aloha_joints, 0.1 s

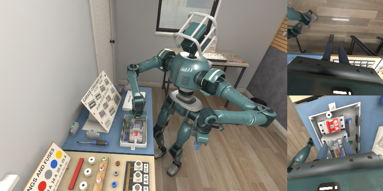R joints 86 4 -98 68 -91 81 14, 508 26 99, 0 -1 -100, 76 -65 1, 44. L joints 86 78 -80 111 -89 96 -17, 395 381 197, 0 1 -100, 77 64 0, 22. Torso joints 451. Base. Camera 949 566 847, -54 -61 -58, -77 63 6
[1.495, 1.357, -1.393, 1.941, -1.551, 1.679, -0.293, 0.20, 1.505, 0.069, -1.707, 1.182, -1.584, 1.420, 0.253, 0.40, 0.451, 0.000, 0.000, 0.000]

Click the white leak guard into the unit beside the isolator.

[1.495, 1.358, -1.393, 1.942, -1.551, 1.678, -0.293, 0.20, 1.488, 0.040, -1.713, 1.130, -1.590, 1.408, 0.233, 0.31, 0.451, 0.000, 0.000, 0.000]
